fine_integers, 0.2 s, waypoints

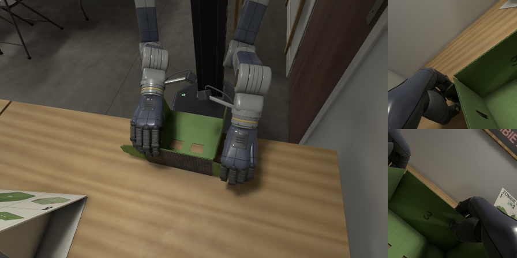R 655 -51 79, 48 4 -88, 87 6 48, 0, tips 17 59 117, 20 74 124, 4 67 125, -13 67 121, -28 71 109. L 692 144 57, 15 -2 -99, -98 10 -15, 14, tips 15 -32 123, 22 -63 125, 4 -60 124, -12 -59 122, -28 -61 110. Base. Camera 921 129 601, -54 -15 -83, -16 99 -7
65459,-5066,7888,18718,20166,5207,0,1716,5902,11746,2040,7356,12386,359,6730,12518,-1276,6653,12142,-2817,7080,10947,69167,14393,5702,-20324,22538,-1749,1446,1520,-3185,12293,2152,-6293,12492,375,-5969,12414,-1239,-5851,12169,-2822,-6127,10960,0,0,0

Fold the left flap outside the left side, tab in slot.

65718,-5185,6143,18901,20200,4963,0,1923,7272,10914,2030,5918,12136,418,5745,12176,-1163,6419,12050,-2740,6807,10937,69124,14034,5322,-22118,20779,-1446,4999,1520,-785,12393,2148,-7654,12488,375,-7369,12514,-1231,-7421,12161,-2793,-7461,11032,-6,8,0
